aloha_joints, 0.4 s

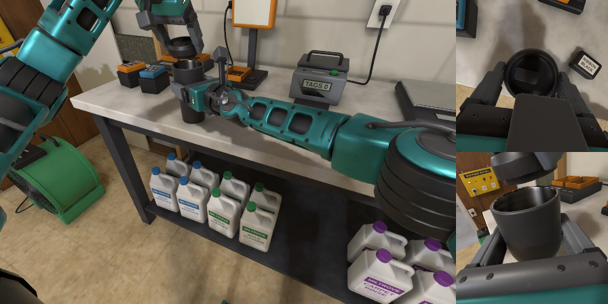R joints 85 -23 -101 42 -46 -7 -39, 557 352 905, 48 87 -7, 88 -48 -1, 78. L joints 82 49 -41 83 59 -104 25, 576 374 994, 53 6 -85, 11 -99 -1, 80. Torso joints 25. Camera 117 36 1110, 70 33 -64, 42 -91 0
[1.429, 0.852, -0.714, 1.457, 1.032, -1.807, 0.433, 0.85, 1.488, -0.410, -1.768, 0.737, -0.803, -0.127, -0.681, 0.83, 0.025]

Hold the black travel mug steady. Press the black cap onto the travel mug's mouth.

[1.386, 0.875, -0.695, 1.585, 1.057, -1.842, 0.524, 0.75, 1.490, -0.411, -1.773, 0.737, -0.799, -0.126, -0.680, 0.72, 0.025]
